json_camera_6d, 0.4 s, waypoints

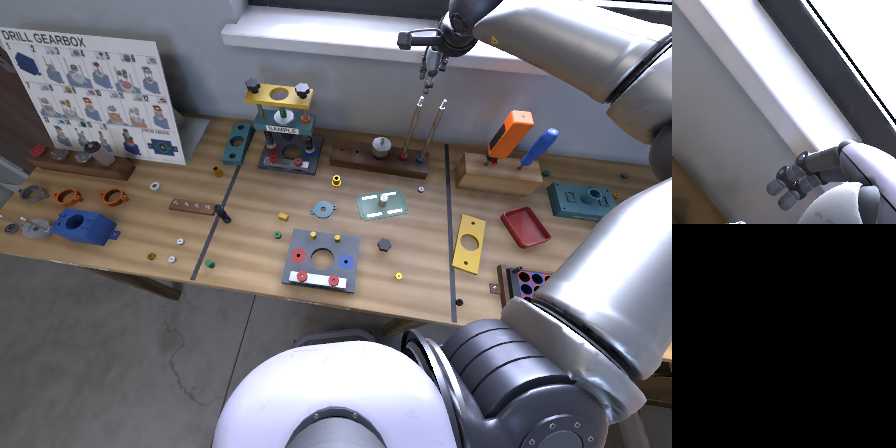R 187 -295 542, 1 45 89, 15 -88 44, 30, tips 12 18 105, 20 61 106, 5 60 105, -8 34 56. Base. Head -6 63. Camera 617, 0 -45 -89
{"arm": {"position": [0.187, -0.295, 0.542], "rotation": [-0.989, -0.127, 0.072, 0.146, -0.884, 0.444], "gripper": 0.030, "thumb": [0.012, 0.018, 0.105], "index": [0.020, 0.061, 0.106], "middle": [0.005, 0.060, 0.105], "ring": [-0.008, 0.034, 0.056]}, "base": [0.000, 0.000, 0.000], "head": [-0.100, 1.098]}

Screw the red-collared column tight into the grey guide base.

{"arm": {"position": [0.189, -0.266, 0.603], "rotation": [-0.989, -0.131, 0.066, 0.147, -0.882, 0.448], "gripper": 0.030, "thumb": [0.012, 0.018, 0.105], "index": [0.020, 0.061, 0.106], "middle": [0.005, 0.060, 0.105], "ring": [-0.008, 0.034, 0.055]}, "base": [0.000, 0.000, 0.000], "head": [-0.099, 1.096]}
